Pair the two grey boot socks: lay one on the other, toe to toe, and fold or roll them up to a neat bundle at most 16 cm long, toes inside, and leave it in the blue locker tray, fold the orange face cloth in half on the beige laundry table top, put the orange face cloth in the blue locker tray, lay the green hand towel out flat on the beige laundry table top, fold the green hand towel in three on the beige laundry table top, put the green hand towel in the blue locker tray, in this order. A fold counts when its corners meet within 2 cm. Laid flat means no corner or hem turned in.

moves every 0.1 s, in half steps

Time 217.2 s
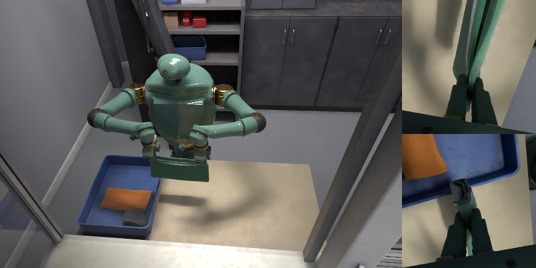C544 R430775492502599510513489599009e365728519 L490777484501599510513490599008e555733508

hold
hold
hold
hold
hold
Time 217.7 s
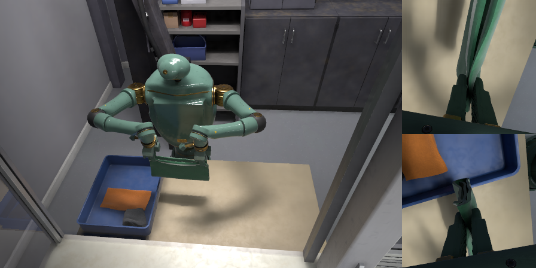C544 R430775492502599510513489599009e365728519 L490777484501599510513490599008e555733508

hold
hold
hold
hold
hold
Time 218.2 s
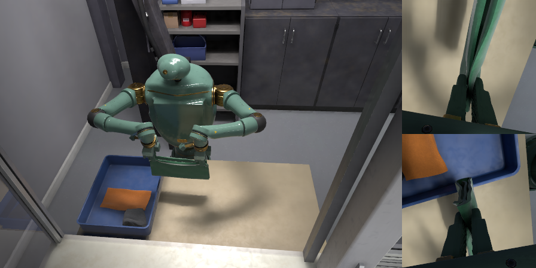C544 R430775492502599510513489599009e365728519 L490777484501599510513490599008e555733508

hold
hold
hold
hold
hold
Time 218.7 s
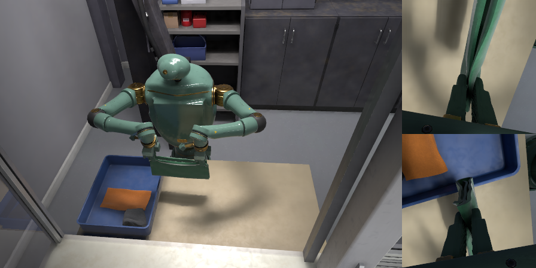C544 R430775492502599510513489599009e365728519 L490777484501599510513490599008e555733508

hold
hold
hold
hold
hold
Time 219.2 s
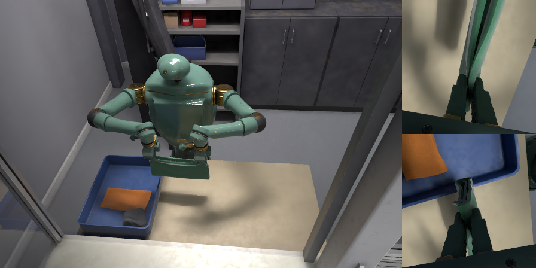C544 R430775492502599510513489599009e365728519 L490777484501599510513490599008e555733508

hold
hold
hold
hold
hold
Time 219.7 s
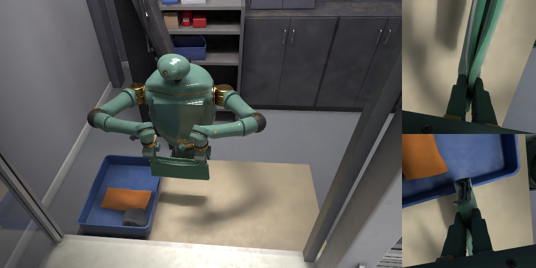C544 R430775492502599510513489599009e365728519 L490777484501599510513490599008e555733508

hold
hold
hold
hold
hold
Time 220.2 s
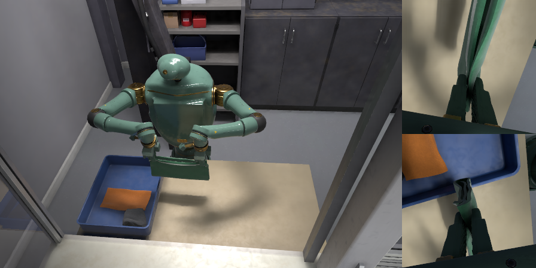C544 R430775492502599510513489599009e365728519 L490777484501599510513490599008e555733508

R460500521 L460500523
R420500539498498500500 L420500543
R402498546 L403496550498498500500
R403498548500498502500 L405496550
R410498546500498502500 L411498548
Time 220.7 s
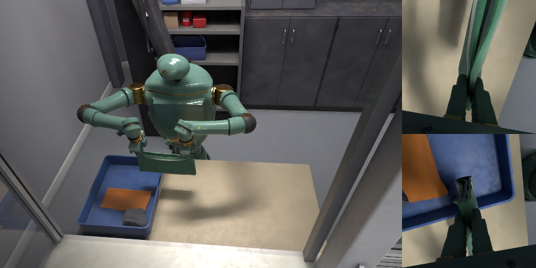C544 R411776501502600509512491599008e347729531 L471777494502600509512491599008e541729503

R410498544500498502500 L411500548500498502500e419496483
R406498546 L407498550498498502500
R404498546500498500500 L405498552
R406498546 L407498550498498500500
R406498546500498502500 L407500550
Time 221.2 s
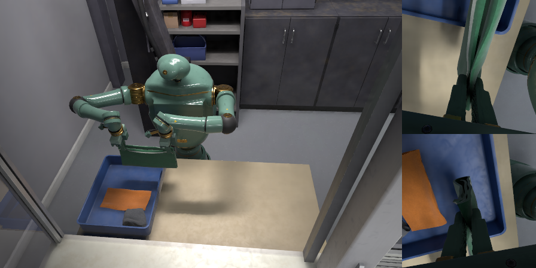C544 R385776514502600508511492599008e329733554 L446777507502600508510492599008e517726501

R408498546498496502500 L407500548
R410502544 L412502546498498502500
R422510541 L422510545500498502500
R437522537502498502500 L436522541e441524513
R457540530504498502500 L457540532504498502500e459536506
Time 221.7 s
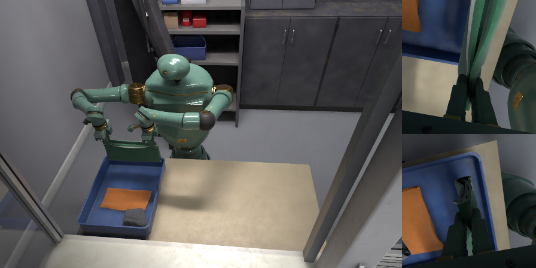C544 R363778525502600508509492599008e322739579 L423779520502600508509492599008e494726506

R474554526506498501500 L476554526506498503500e474542502
R488564523506500501500 L490566521506500501500
R498570518506500501500 L499572516506500501500
R502566504506500499500 L500566502508498501500
R501560490506500499500 L501560488508500501500
